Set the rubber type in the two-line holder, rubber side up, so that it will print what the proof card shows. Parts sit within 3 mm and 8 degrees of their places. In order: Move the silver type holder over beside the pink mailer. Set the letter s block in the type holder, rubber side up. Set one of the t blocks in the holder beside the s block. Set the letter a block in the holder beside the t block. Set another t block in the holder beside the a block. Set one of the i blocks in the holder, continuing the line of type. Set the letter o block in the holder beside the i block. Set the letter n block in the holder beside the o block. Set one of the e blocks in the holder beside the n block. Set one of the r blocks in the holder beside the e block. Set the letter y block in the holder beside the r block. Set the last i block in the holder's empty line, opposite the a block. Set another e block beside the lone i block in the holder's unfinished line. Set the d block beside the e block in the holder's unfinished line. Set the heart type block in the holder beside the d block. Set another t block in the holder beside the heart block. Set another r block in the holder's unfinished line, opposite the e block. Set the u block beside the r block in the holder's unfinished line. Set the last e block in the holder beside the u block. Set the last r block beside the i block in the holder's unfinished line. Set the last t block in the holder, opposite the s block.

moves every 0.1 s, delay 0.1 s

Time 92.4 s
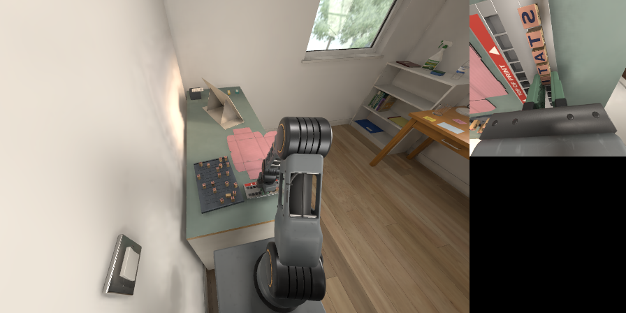C546 R539680359500600501522501402017e538556317 E489546

R500499501
R500490501
R499482501500499500500
R494484502500495500500
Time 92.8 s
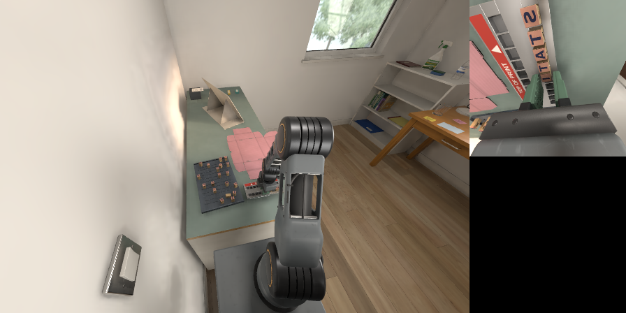C546 R539677359500600501522501402021e538555316 E489546

R487490507500490500500
R474492515500480500500
R462493521500470500500
R451496526501461500500
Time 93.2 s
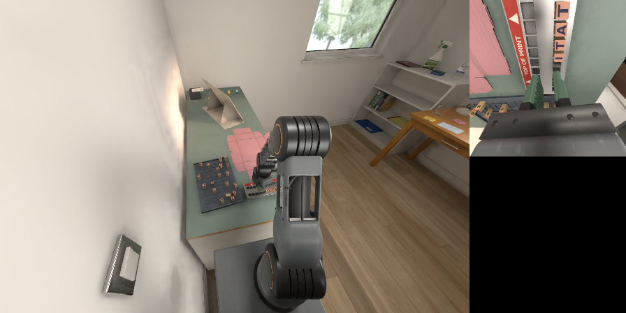C546 R528672364500600501550501413021e533554315 E489546

R444499530501456501500
R443500531501454501500
R443500531501454501500
R442500532502453501500
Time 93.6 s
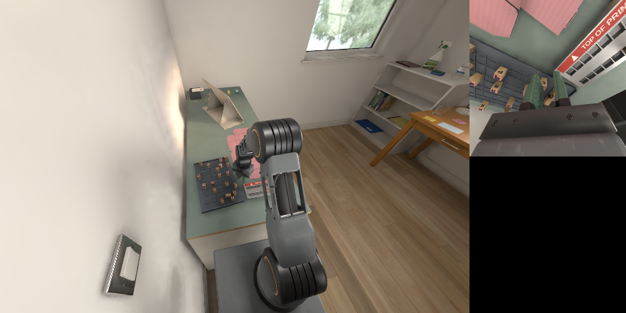C546 R504671377498600501593502464021e521561320 E489546

R442501532502453501500
R442501532502453501500
R442502532502454501500
R442503532503454501500
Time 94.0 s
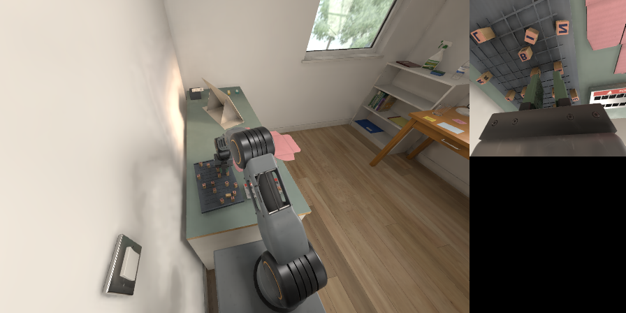C546 R478672391496600501594503534021e509575327 E489546

R444505531503455500500
R450506527503460500500
R458507523502466501500
R471506517502476501500
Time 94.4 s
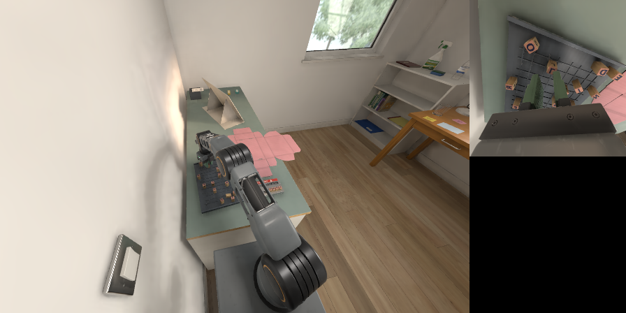C546 R458674401496600502562501578021e500591331 E489546

R482505511501485500500
R491502506501492500500
hold
hold
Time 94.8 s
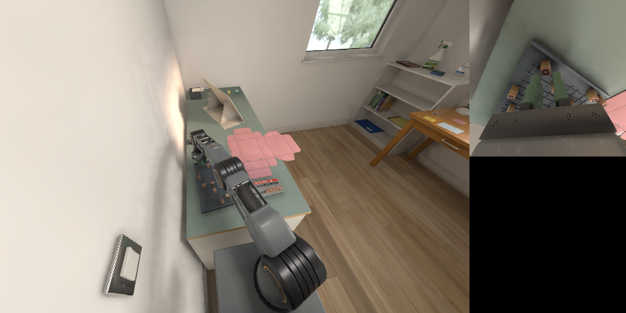C546 R451675405495600502544500590021e496608333 E489546

hold
R498507501500500501500
R497512500501500502500
R498513500
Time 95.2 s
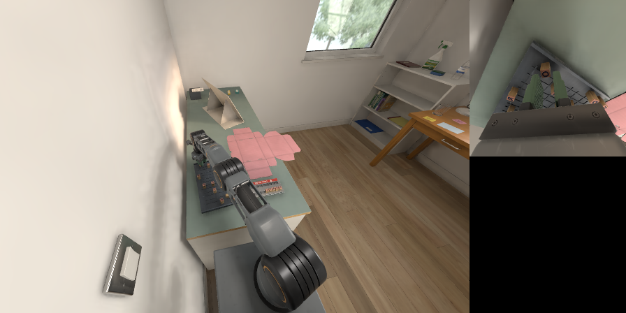C546 R450678405494600503544500590021e496610333 E489546

R499509500501500501488
R500506500
hold
hold
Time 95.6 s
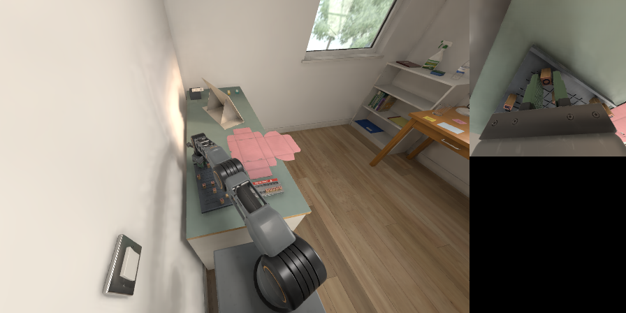C546 R449680405493600504544500590014e496610333 E489546

hold
hold
R500499500
R500494500
R500488500
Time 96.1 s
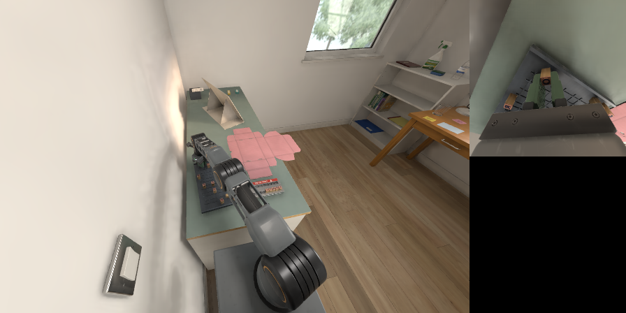C546 R450680405493600504544500590014e496610333 E489546

R500480500
R501477500
R506481497499504500500
R513490493498511500500
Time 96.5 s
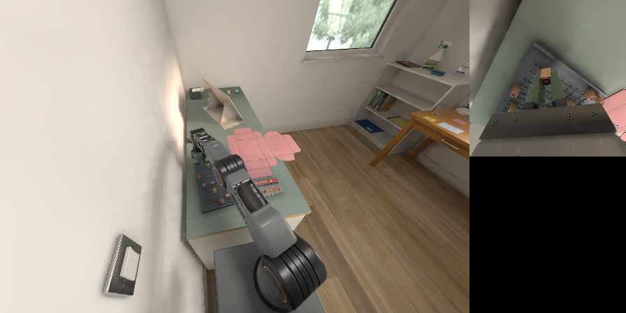C546 R451671405493600504546500589014e497602332 E489546

R524493487498521499500
R536493480498530499500
R547494473498538499500
R553498469497543499500
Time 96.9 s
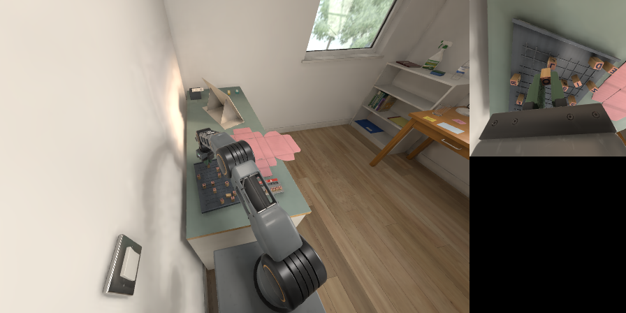C546 R465668397495600504579502561014e504581328 E489546

R556501468497546498500
R557501468498547498500
R558501467498548498500
R557500467499547498500
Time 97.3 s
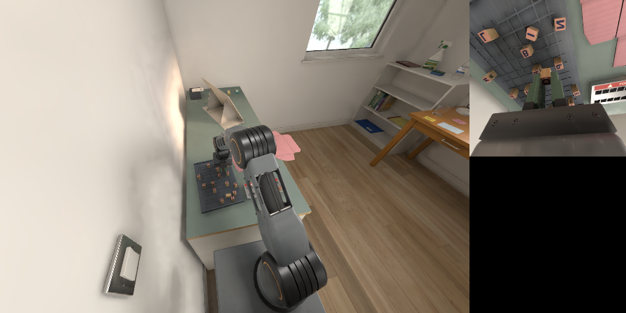C546 R487668385499600504600501504014e512568323 E489546

R556501467499547498500
R556502468500547498500
R557504468500547498500
R556505469501546498500
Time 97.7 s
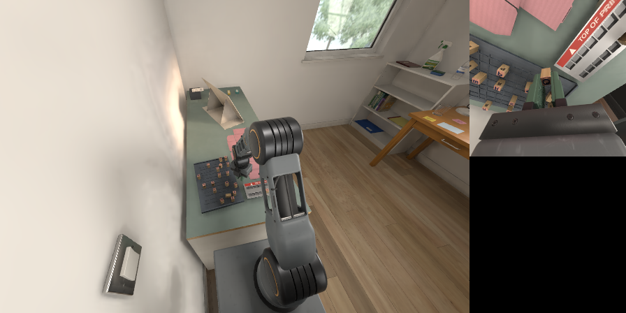C546 R515669369504600503572499431014e525555315 E489546

R551506471501542498500
R542506476501535498500
R529505484501524498500
R518504491500514499500
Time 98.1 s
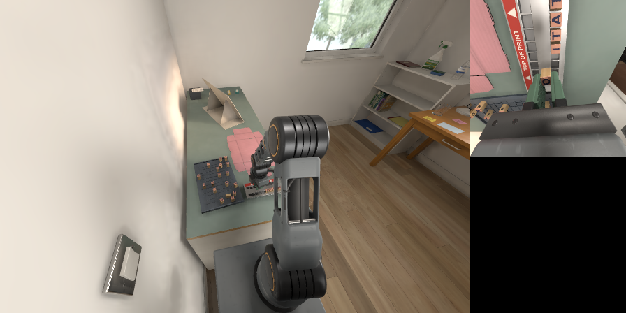C546 R533671359507600502528500404014e533551311 E489546

R509502496500507499500
hold
R499500500500500500500
hold
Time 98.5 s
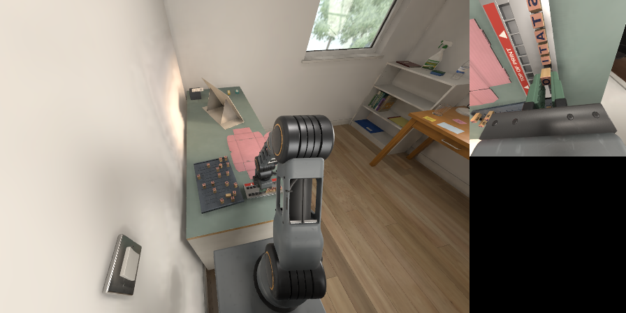C546 R535672358508600502522500402014e534551311 E489546

hold
R501503499
R501505498
R501507499
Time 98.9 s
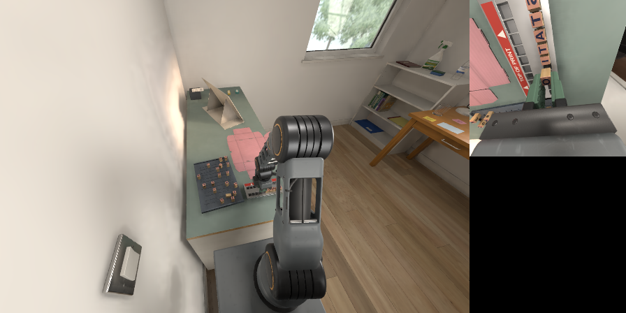C546 R535672358508600502522500402014e534552311 E489546

R500508500
R500509500
R500509500
R500507500
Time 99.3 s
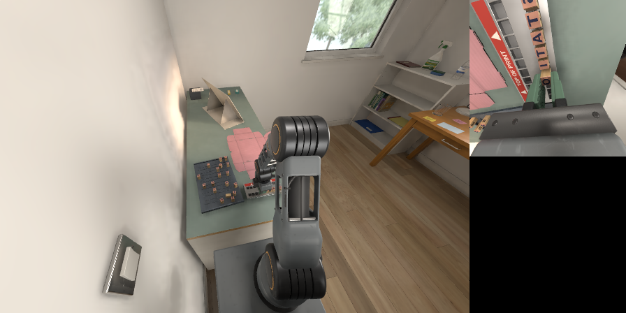C546 R536677358508600502522500402014e534554314 E489546

R500507500
R500508500
R500508499
R500505499
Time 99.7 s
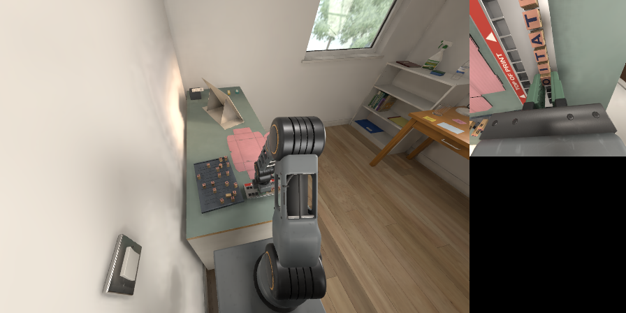C546 R536680358508600502522500402014e534556317 E489546

hold
hold
R500500499500500500510
R500500499500500500507
hold
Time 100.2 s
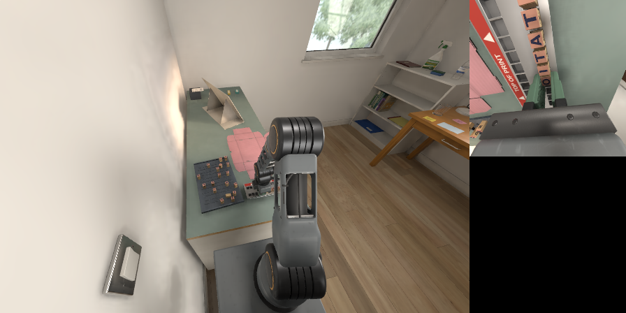C546 R535680358508600503522501402014e534556317 E489546

R500500500
R500494501
R500484501
R498481502499498500500
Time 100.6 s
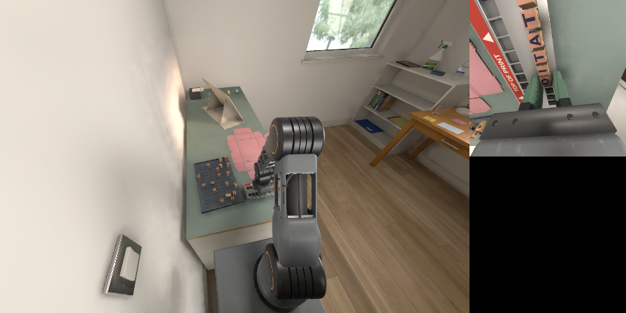C546 R535678358508600502522500402021e534554314 E489546

R493487506499494500500
R486492514499488501500
R478493523499481501500
R470494531498473501500
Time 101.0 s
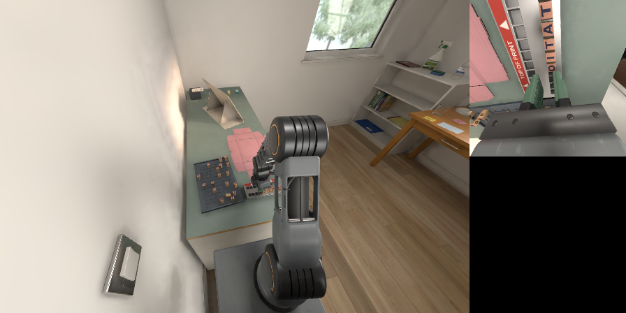C546 R531673362507600502535499406021e531554314 E489546

R463497539497466501500
R459500543497462502500
R457501544498461502500
R457502543499461502500
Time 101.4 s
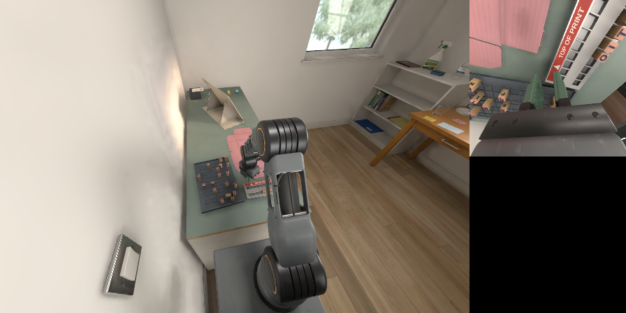C546 R514671379504600500577497436021e524563322 E489546

R457504543499461502500
R461507540499464502500
R467508534500470502500
R475507526500477502500
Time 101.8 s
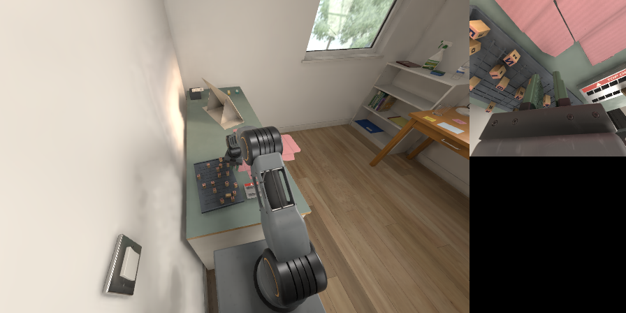C546 R496674396502600500599498486021e516577331 E489546

R483505517500484501500
R492503509500492501500
R497501504
hold
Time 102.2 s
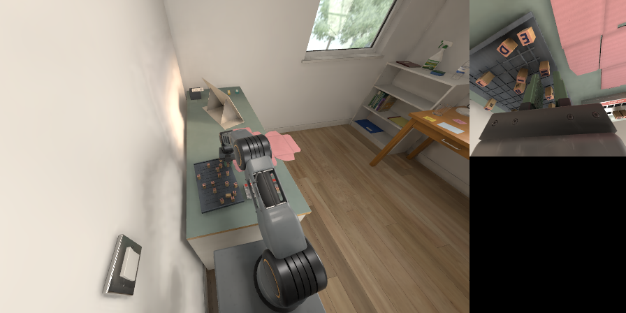C546 R490675403500600499600500507021e514583334 E489546

R501500500501500500500
hold
hold
R499506500
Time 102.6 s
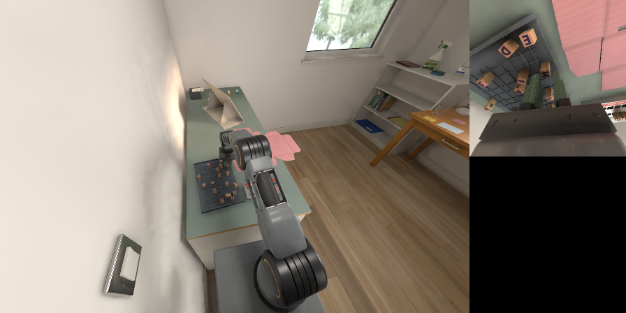C546 R490675403500600500600500507021e514583334 E489546

R499511500
R499511500
R500509501500499500488
R500505500
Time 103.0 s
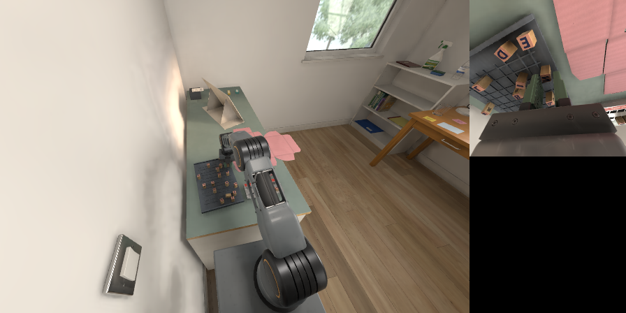C546 R490679403500600500600500507021e513585335 E489546

hold
hold
R500499500
R500494500
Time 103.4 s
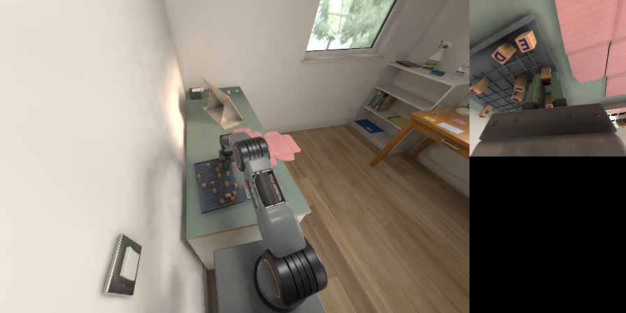C546 R490680403500600500600500508014e513586335 E489546

R500488500
R500480500
R501477499500501500500
R505481494500505500500
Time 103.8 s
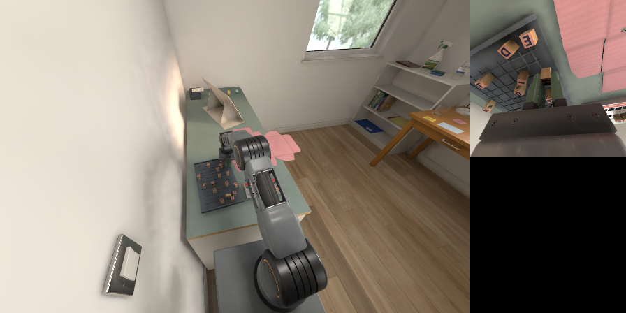C546 R490674403500600500600500508014e514581333 E489546

R511489488500511500500
R522493476499522500500
R532494464499532500500
R539495455500539500500
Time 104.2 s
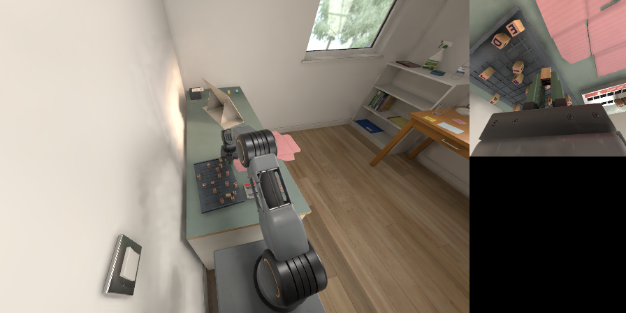C546 R495669397500600500599500489014e517574329 E489546

R544498450500544500500
R546501448499546500500
R545503448499546500500
R541506452499542500500
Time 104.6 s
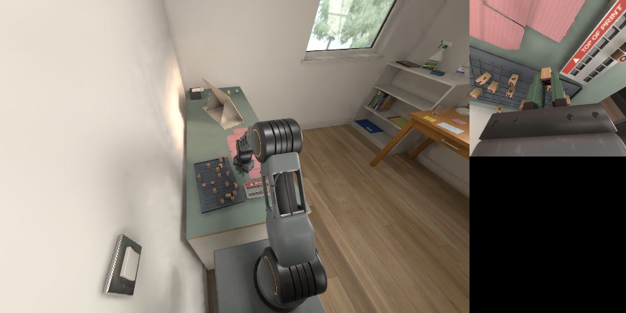C546 R513668377499600500573501432014e526558318 E489546

R536507459499536500500
R526506471500526499500
R515504483500516499500
R506502492
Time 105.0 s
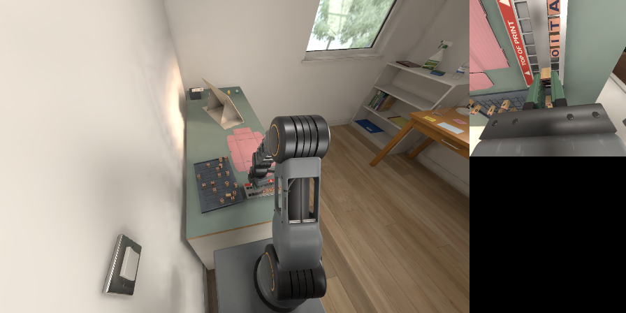C546 R529671358500600501525501403014e533551311 E489546

R502501498500502500500
R501500500
hold
R500501500
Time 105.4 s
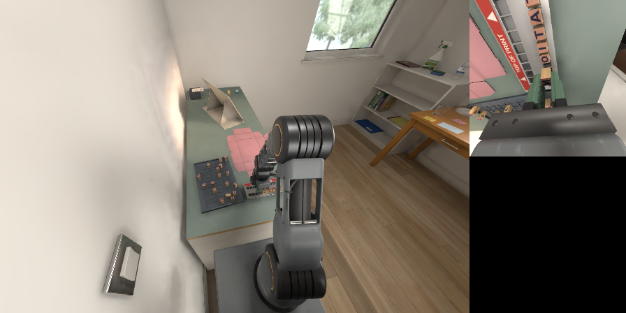C546 R531671357500600501521501402014e534551310 E489546

R500503500
R501506499
R501508499
R500508499
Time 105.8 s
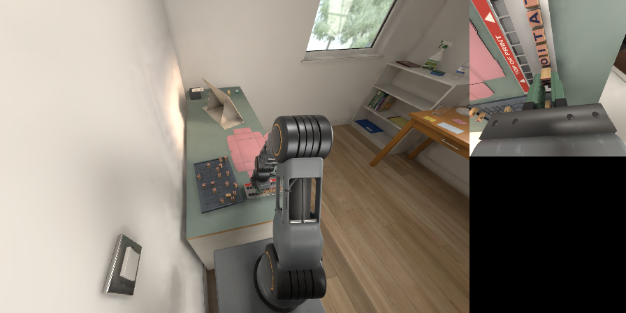C546 R531674357500600500522500402014e534552312 E489546

R500508500
R500508500
R500508501
R500507500
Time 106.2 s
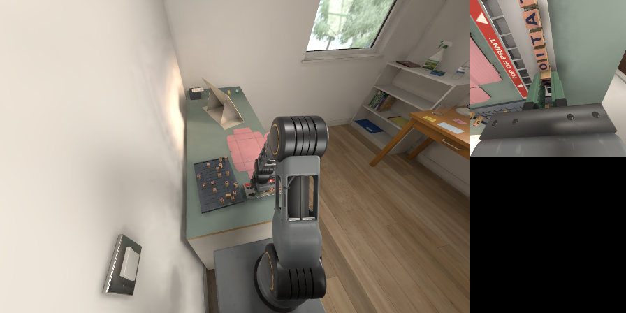C546 R531677357500600501522501402014e534554315 E489546

R500508500
R500508499
hold
hold
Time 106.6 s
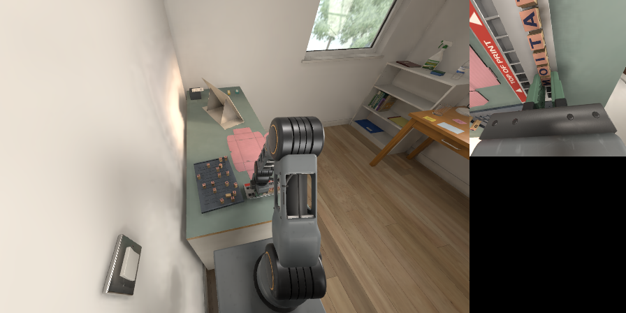C546 R531680357500600501522501402014e534556316 E489546

R500500499499500500500
hold
hold
R500500499500500500510
R500500499500500500507
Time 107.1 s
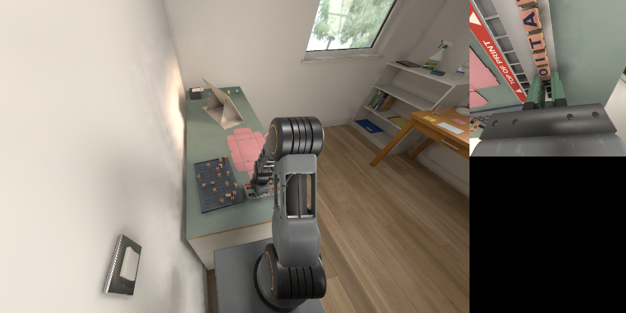C546 R531680357500600500522501402014e533556317 E489546

hold
R500500500
R500499501
R500490500
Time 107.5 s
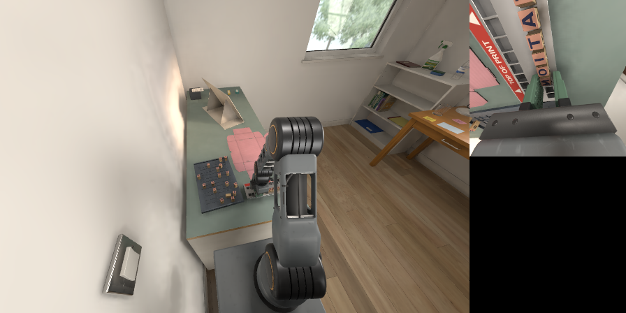C546 R531680357500600500522500402021e533556317 E489546

R500482500500499500500
R498484501500495500500
R494490502500489500500
R488493504500479500500
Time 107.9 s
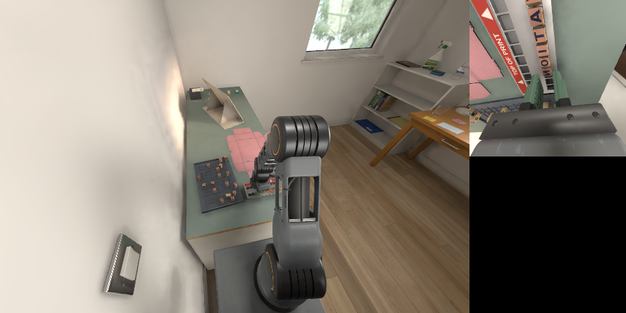C546 R530674357500600500530500405021e533552312 E489546

R483494506500469500500
R478496508500459500500
R475498509500453500500
R474500509500451500500
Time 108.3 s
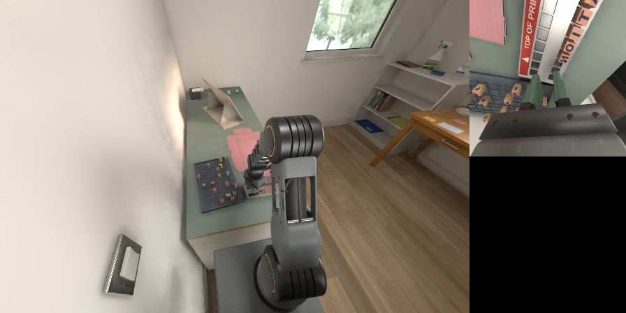C546 R522672360500600500571500430021e530552312 E489546

R473501509500450500500
R473503509500450500500
R474505509500451500500
R477506508500456500500
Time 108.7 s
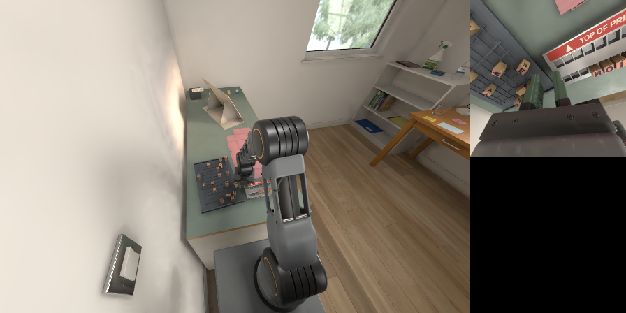C546 R510673363500600500600500498021e524555314 E489546

R481507506500464500500
R487505504500474500500
R492503503500484500500
R497501502500493500500
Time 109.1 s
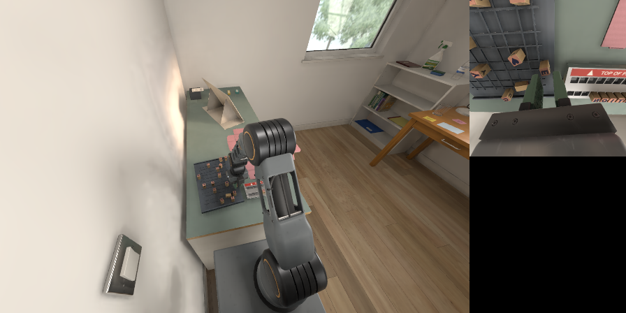C546 R503675366500600500588500547021e519559317 E489546

R499501500
hold
hold
R501505500
R501510500
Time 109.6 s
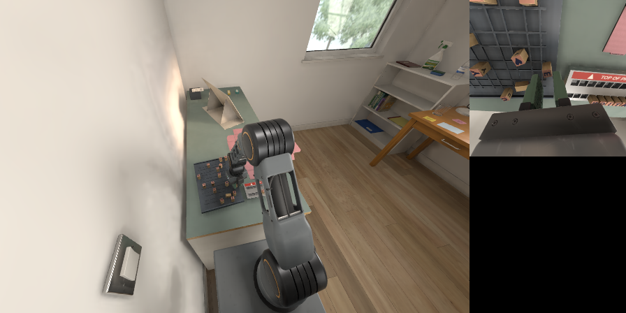C546 R502676366500600500588500548021e519559318 E489546

R501511501
R500509501501500500487
R500506500
hold
